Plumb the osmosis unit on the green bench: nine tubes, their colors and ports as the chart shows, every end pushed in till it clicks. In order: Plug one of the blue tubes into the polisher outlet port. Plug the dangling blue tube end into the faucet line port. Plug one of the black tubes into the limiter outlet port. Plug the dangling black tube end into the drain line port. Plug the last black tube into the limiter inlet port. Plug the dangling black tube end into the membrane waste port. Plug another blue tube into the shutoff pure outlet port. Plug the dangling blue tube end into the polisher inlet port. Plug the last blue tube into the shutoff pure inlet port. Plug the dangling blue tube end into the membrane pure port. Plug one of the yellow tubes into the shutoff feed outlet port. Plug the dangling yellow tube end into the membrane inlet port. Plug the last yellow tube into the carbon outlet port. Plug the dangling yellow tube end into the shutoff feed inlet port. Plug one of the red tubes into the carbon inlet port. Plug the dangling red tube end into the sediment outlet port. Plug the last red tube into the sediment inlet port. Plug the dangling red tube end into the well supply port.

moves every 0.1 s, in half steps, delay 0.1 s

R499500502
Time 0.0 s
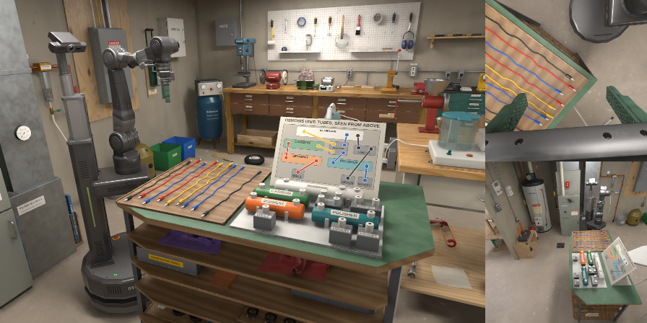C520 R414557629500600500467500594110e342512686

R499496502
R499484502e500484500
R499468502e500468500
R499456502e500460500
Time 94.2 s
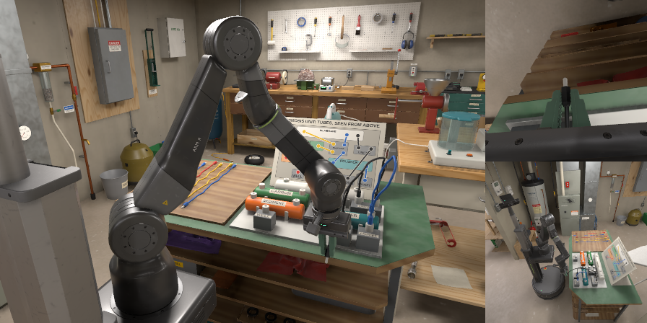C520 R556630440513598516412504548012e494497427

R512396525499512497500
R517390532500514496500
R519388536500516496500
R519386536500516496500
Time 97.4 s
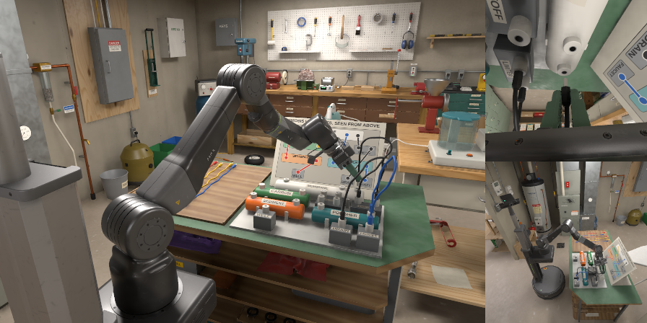C520 R600611516564576491512501599012e500523470

hold
hold
hold
R496496498
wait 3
R498504499497498501500
R499510497496496503500
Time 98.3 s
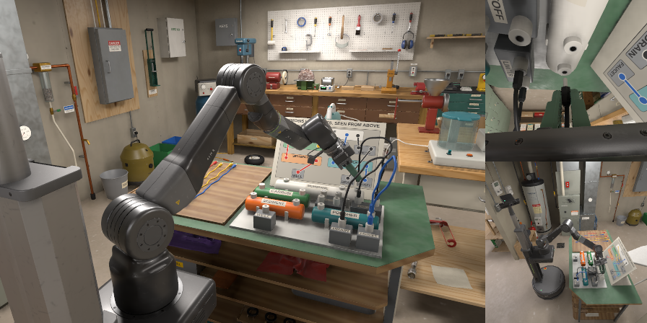C520 R600611516564576491512501599012e500523470

R499512497
R498512499
R496510498
R496508498
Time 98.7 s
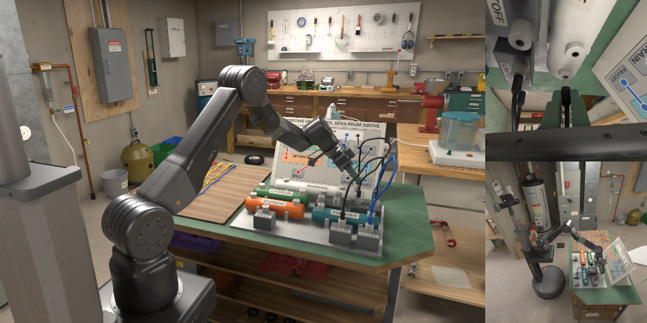C520 R600614516563577491510503599012e501524471

hold
hold
hold
hold
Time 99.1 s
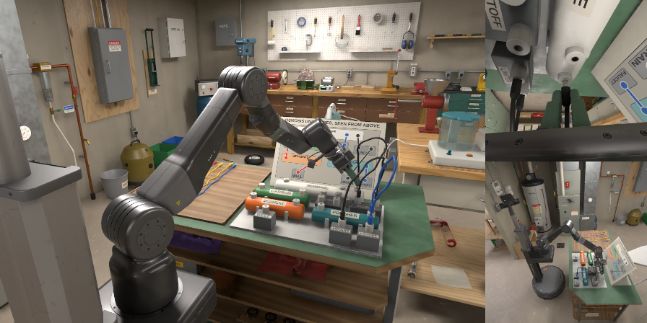C520 R600615516563577492510502599012e501524471

R497506496
R497512496
R497514496
R499514497
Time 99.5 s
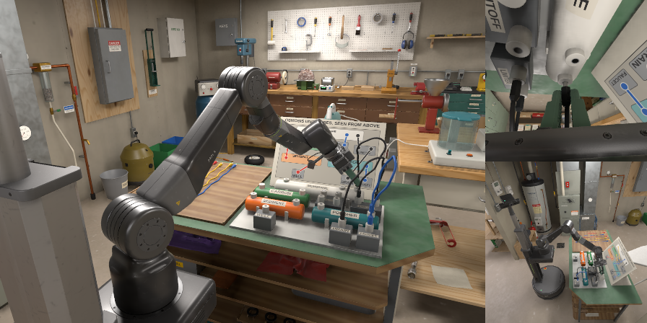C520 R600615516564577492510502599012e501525471

R499516497
R499520497
hold
hold
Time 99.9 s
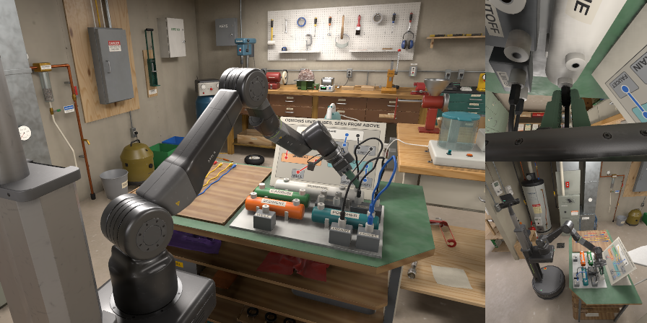C520 R600617516564576492510502599012e502526472

hold
hold
R497506496
R497500496499500502515
